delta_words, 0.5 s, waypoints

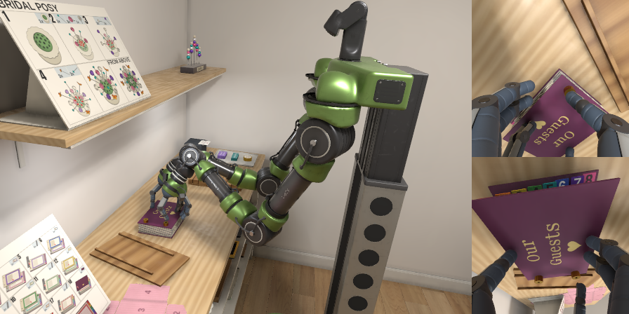R -240 696 1214, -6 91 -41, 97 -4 -22, 92, tips 0 -55 146, 12 55 146, -12 53 147. L -186 676 1114, 0 100 0, -92 0 -40, 43, tips 0 30 146, 12 -29 147, -12 -31 147. Base. Camera 760, 2 36 93, 100 -6 0

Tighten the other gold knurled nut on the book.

R right 1 down 6 tipright 1 close 1t500501500i500499500m500500500 L left 10 down 1 near 3 ccw 10 close 23t500489499i500510500m500512500 B500500500
